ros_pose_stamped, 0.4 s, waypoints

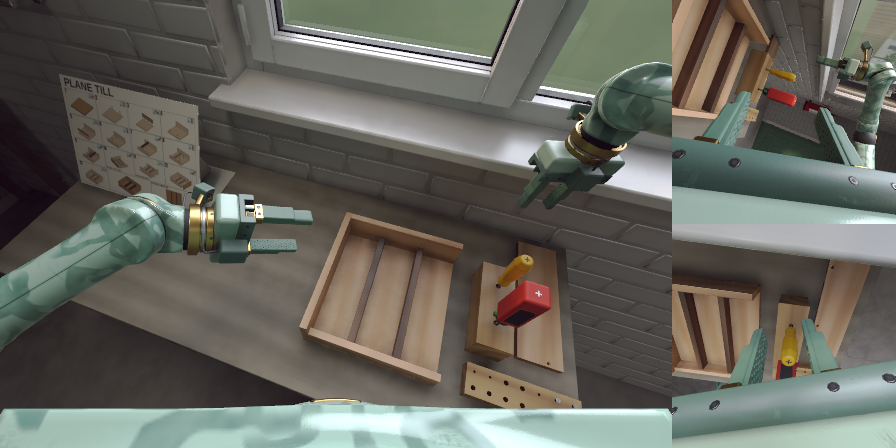R 469 -371 261, 0 7 -100, 0 -100 -7, 38. L 374 63 301, 22 -90 -38, 4 -38 92, 70. Base. Head 0 55. Camera 108 0 704, 57 0 -82, 0 -100 0
right_pose: {position: {x: 0.4695, y: -0.3707, z: 0.2613}, orientation: {x: -0.999, y: -0.001, z: -0.001, w: 0.036}}
right_gripper: {position: 0.0383}
left_pose: {position: {x: 0.3737, y: 0.0629, z: 0.3008}, orientation: {x: 0.828, y: 0.078, z: 0.080, w: 0.550}}
left_gripper: {position: 0.0700}
base: {forward: 0.0000, left: 0.0000, turn_left: 0.000}
head: {pan: 0.000, tilt: 0.960}

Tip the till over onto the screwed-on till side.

right_pose: {position: {x: 0.4694, y: -0.3897, z: 0.2608}, orientation: {x: -1.000, y: -0.001, z: 0.000, w: 0.001}}
left_pose: {position: {x: 0.3859, y: 0.0103, z: 0.2172}, orientation: {x: 0.932, y: 0.000, z: 0.086, w: 0.352}}
left_gripper: {position: 0.0380}
base: {forward: 0.0000, left: -0.0003, turn_left: 0.001}
head: {pan: -0.002, tilt: 0.960}
